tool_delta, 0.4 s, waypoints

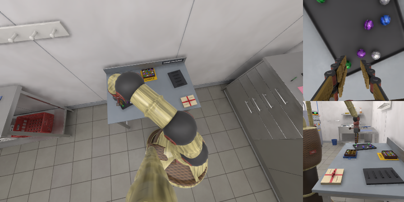R -268 937 346, 1 100 -1, 99 -1 12, 34. Base. Camera 998, 1 93 36, 100 -1 0

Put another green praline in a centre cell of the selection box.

R501498504501500500500 B500500500
